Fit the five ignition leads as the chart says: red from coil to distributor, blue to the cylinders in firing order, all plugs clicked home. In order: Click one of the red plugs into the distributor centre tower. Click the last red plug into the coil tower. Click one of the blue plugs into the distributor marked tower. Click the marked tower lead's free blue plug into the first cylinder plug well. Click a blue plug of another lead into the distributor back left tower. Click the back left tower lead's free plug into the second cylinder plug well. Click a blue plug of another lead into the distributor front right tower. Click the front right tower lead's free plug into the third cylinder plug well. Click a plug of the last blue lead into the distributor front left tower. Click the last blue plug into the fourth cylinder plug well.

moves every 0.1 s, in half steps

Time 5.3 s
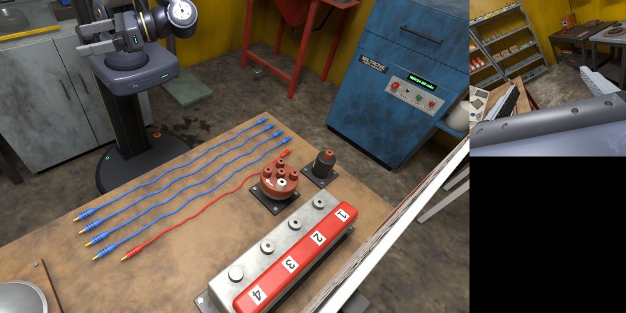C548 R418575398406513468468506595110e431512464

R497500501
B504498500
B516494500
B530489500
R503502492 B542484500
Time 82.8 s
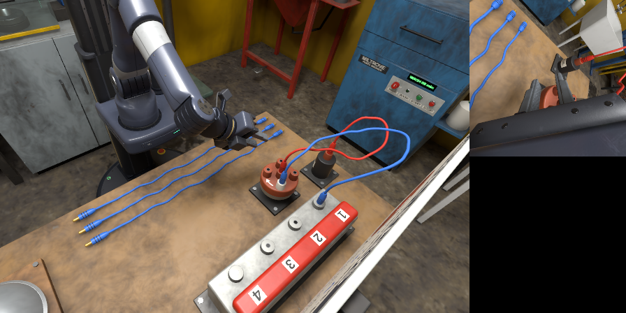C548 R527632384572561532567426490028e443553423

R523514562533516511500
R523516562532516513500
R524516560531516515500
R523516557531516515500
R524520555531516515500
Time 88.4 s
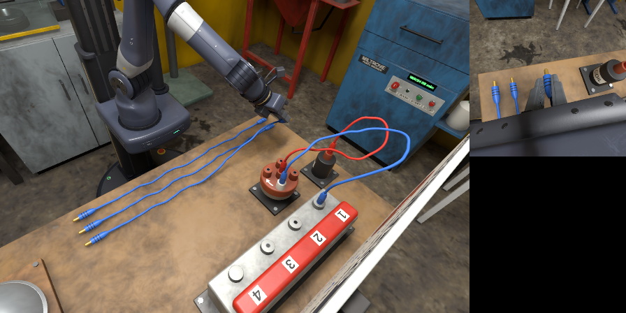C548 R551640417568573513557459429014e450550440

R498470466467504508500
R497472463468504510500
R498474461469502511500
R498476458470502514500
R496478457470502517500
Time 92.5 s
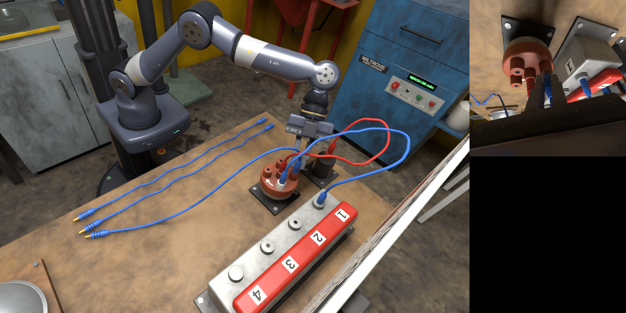C548 R550634362482581444595500470014e483575428

R497514501
R497518501
R497520501
R497524501
R497526501
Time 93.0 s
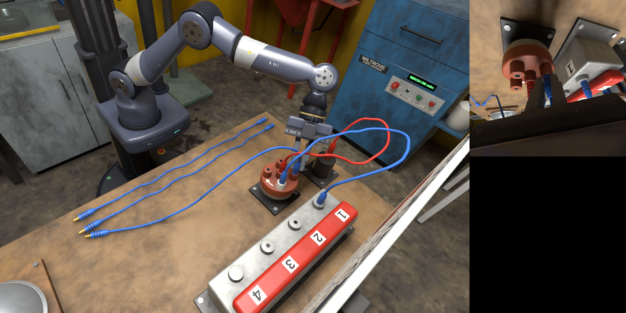C548 R550635362482580443595500470014e484575428

R497526501
R498500499500500500500
R498500499503500499500
hold
hold
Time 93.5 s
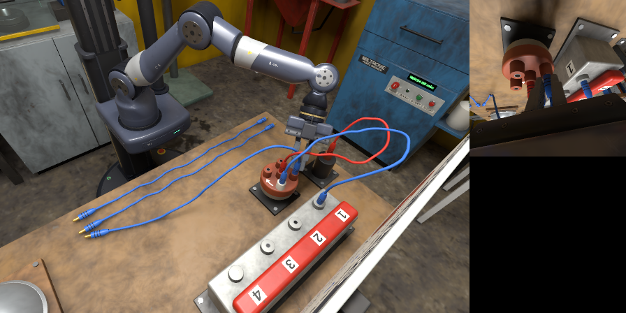C548 R550635362482581444595500470014e484575428

hold
hold
hold
hold
R497500501500500500512
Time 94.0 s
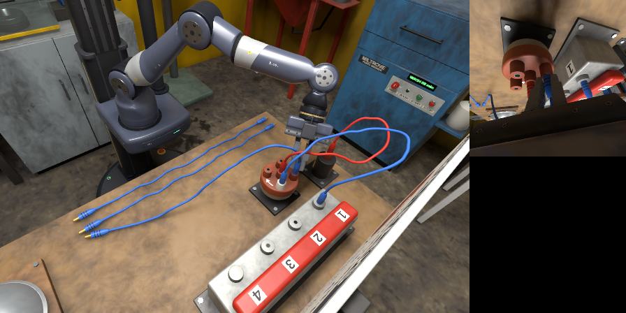C548 R550635362482581444595500470014e484575428

R497500501503500499500
hold
hold
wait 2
R499492516
R500486531
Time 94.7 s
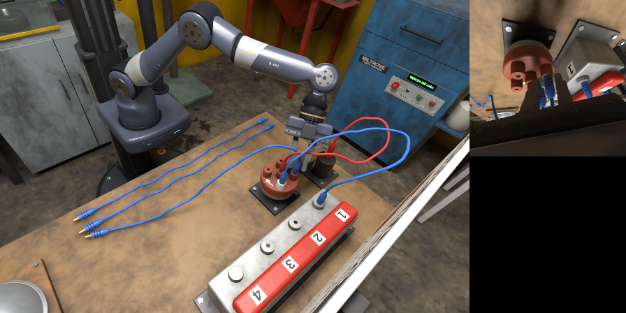C548 R550635363482581445595500470026e483575429

R495480537499498502500
R488480538500496504500
R479480537501492510500
R472482534501486517500
R464482527502482523500
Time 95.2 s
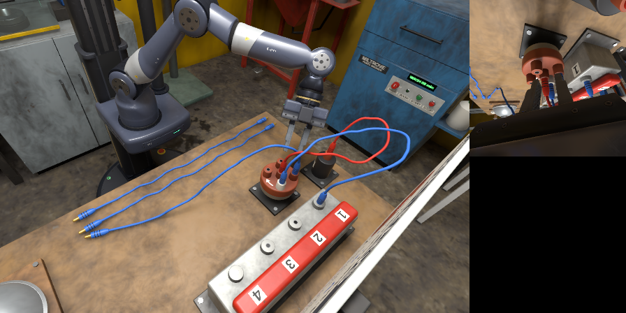C548 R546631373480580443597508476026e480569434

R457484523504478528500
R452484517504478531500
R445486513506478532500
R441490503507478530500
R437492498507478530500
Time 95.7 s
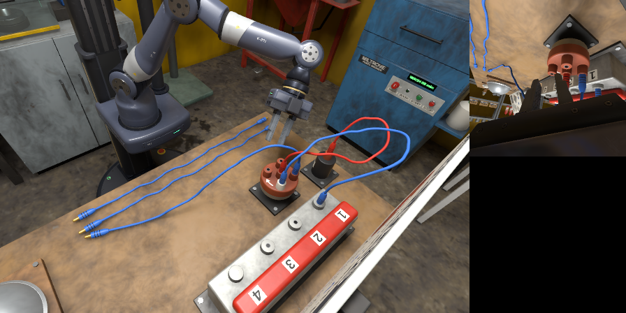C548 R533627377470575441593536498026e473563438

R434494492510480530500
R432496488511480531500
R430498484511480531500
R428498479511482531500
R428500476511482531500
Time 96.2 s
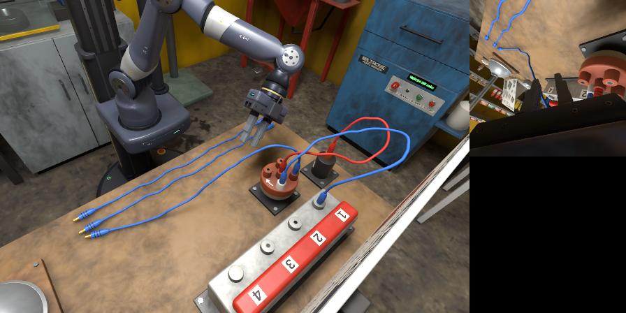C548 R515627373460570442577560519026e465558437

R424504474514482530500
R424504471515482528500
R423504468517482530500
R424504467517484530500
R422508466518484528500
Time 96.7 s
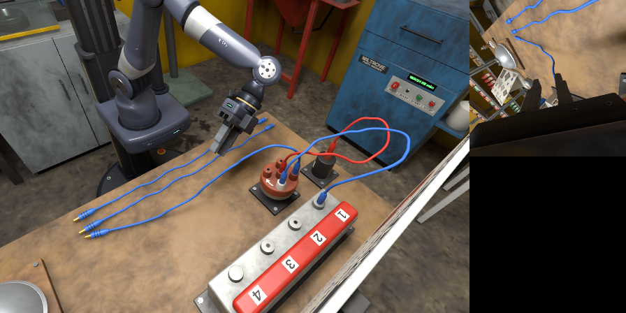C548 R494628365450566444552575541026e457554435

R424508464520484529500
R422508463521484527500
R425510462522484525500
R425512462522484525500
R426514460523484527500
